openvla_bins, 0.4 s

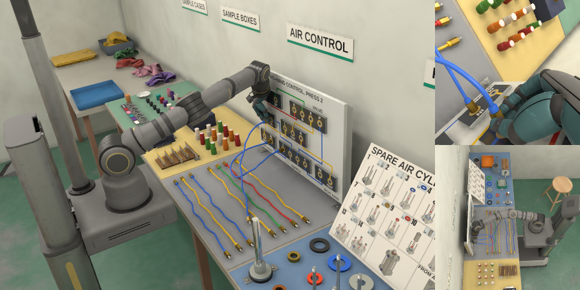R 185 -96 1589, 50 83 26, -38 -6 92, 7, tips 15 31 104, 16 51 105, 3 50 104. Base. Camera 881, -12 -87 -48

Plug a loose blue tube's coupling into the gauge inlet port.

128 128 127 128 128 128 0 127 128 128 128 128 128 128 128 128 128 128 128
